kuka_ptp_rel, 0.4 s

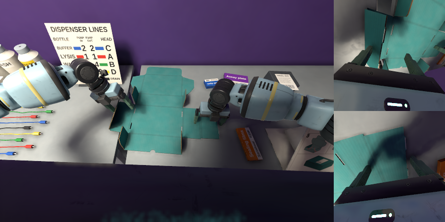R joints 87 35 -93 91 72 -75 62, 484 -179 15, -1 0 -100, -5 -100 0, 109. L joints 87 48 -81 93 90 -70 39, 499 213 90, -2 -34 -94, -5 -94 34, 90. Torso joints 464. Base. Head 2 56. Camera 146 2 590, 56 2 -83, 4 -100 0

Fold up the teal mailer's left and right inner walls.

R: GRIP(109.7)
L: PTP_REL {A1 -3.19, A2 -1.91, A3 -1.50, A4 -3.43, A5 -0.33, A6 4.50, A7 -2.52}
L: GRIP(89.6)
